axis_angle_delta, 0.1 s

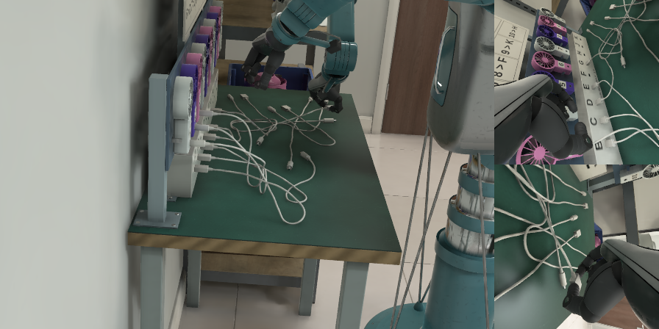R 371 -192 45, -37 -37 -85, 71 -70 0, 4, tips 18 33 106, 19 61 108, 7 44 63. L 523 170 190, 33 21 -92, -53 85 0, 11, tips 17 -28 106, 18 -65 108, 6 -44 74. Base. Camera 309 1539 605, 14 -91 -39, -98 -18 6

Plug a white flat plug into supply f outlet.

right position: 0.9 -0.3 0.7; rotation: 0.02 -0.05 1.00 9.5; gripper: 0.0; thumb: 0.1 1.3 -0.7; index: 0.2 -1.3 -0.7; middle: 0.0 0.2 -0.1
left position: 0.0 0.0 0.0; rotation: 0.63 -0.47 -0.62 0.2; thumb: 0.0 0.0 0.0; index: 0.0 0.0 0.0; middle: 0.0 0.0 -0.1
base: 0.0 0.0 0.0
